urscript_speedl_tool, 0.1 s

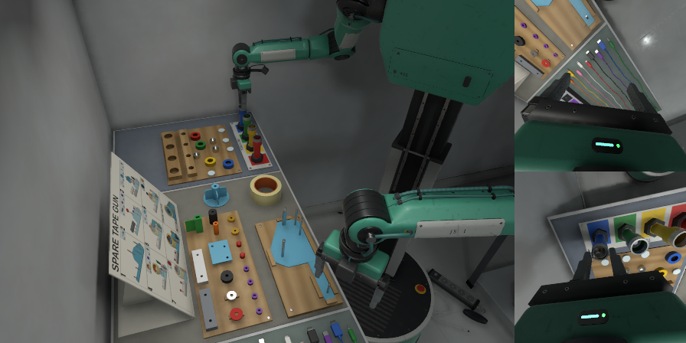R -54 806 1348, 0 100 0, 27 0 -96, 35. L 185 676 423, 0 100 0, 82 0 -57, 110. Base. Camera 929, 1 66 75, 100 -1 0

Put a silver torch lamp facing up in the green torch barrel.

speedl(in_tool([0.000, 0.000, 0.000, 0.00, 0.00, 0.00]), a=5) # right
rq_move(160) # right
speedl(in_tool([0.000, 0.000, 0.000, 0.00, 0.00, 0.00]), a=5) # left
rq_move(0) # left
set_base([0.000, 0.000, 0.00])
